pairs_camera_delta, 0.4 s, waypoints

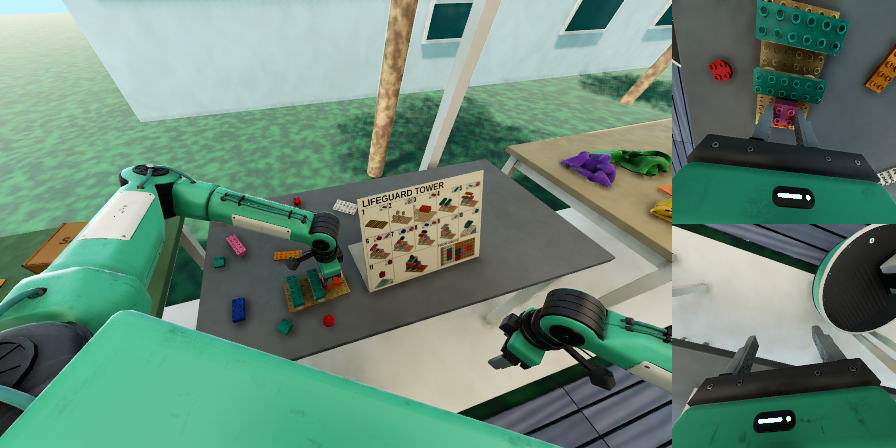R 394 294 528, 1 67 74, -74 51 -44, 80. L -27 158 676, 0 67 74, -34 -70 63, 30. Base. Head 15 48. Camera 668, 0 -67 -74

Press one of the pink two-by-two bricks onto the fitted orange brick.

R: position x=+0 y=+0 z=+0 rotation rx=-0.1 ry=+0.0 rz=+0.0 | L: position x=-5 y=+2 z=+1 rotation rx=+0.0 ry=-0.4 rz=-0.3 grip=-30 | base forward=+0 left=+0 turn_left=+0.0 | head pan=-0.1 tilt=+0.0
